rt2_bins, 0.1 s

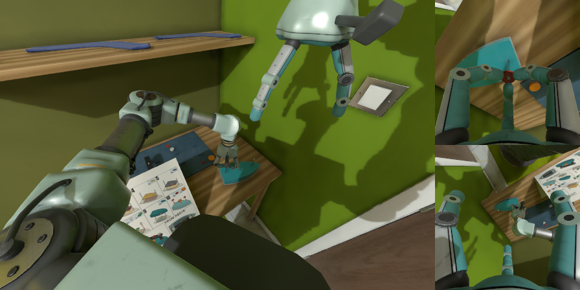R 383 24 537, 0 0 -100, 0 100 0, 142, tips 0 -82 147, 71 41 147, -71 41 147. L 510 178 107, 0 0 -100, -74 67 0, 19, tips 0 19 132, 15 -7 132, -16 -7 133. Base. Camera 100 36 665, 65 30 -70, 42 -91 0

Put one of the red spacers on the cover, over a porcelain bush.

0 128 128 128 128 128 128 0 128 128 128 128 128 128 128 128 128 128 128 123 128 128 128 247 128 128 128 128 128 128 128 128 128 128 128 128
